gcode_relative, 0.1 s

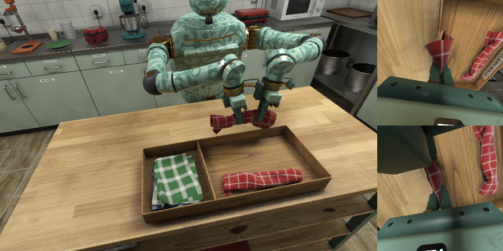R 555 1 128, 11 20 -97, 99 -12 8, 7. L 560 81 129, 7 -19 -98, 99 -12 10, 7. Base. Camera 1115 -276 606, -77 11 -63, 19 98 -6

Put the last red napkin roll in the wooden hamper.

T1 G91 G1 X7.0 Y-1.8 Z-0.8 A0.0 B-0.6 C0.5 S5.2
T2 G91 G1 X7.1 Y-1.9 Z-0.2 A0.1 B-0.9 C0.0 S6.0
